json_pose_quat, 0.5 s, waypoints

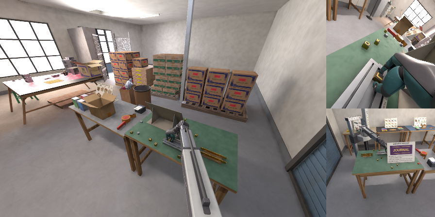R 721 -106 26, 0 0 -100, 70 72 0, 10, tips 15 25 122, 15 68 123, 7 33 78, -8 29 72, -18 31 63. Base. Camera 41 146 786, 83 -23 -51, -27 -96 0
{"arm": {"position": [0.721, -0.106, 0.026], "rotation": [0.001, 0.376, 0.926, 0.001], "gripper": 0.010, "thumb": [0.015, 0.025, 0.122], "index": [0.015, 0.068, 0.123], "middle": [0.007, 0.033, 0.078], "ring": [-0.008, 0.029, 0.072], "little": [-0.018, 0.031, 0.063]}, "base": [0.000, 0.000, 0.000]}

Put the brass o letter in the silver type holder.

{"arm": {"position": [0.719, -0.097, 0.053], "rotation": [0.002, 0.423, 0.906, 0.001], "gripper": 0.014, "thumb": [0.015, 0.023, 0.122], "index": [0.015, 0.072, 0.123], "middle": [0.006, 0.036, 0.087], "ring": [-0.009, 0.031, 0.078], "little": [-0.018, 0.032, 0.069]}}
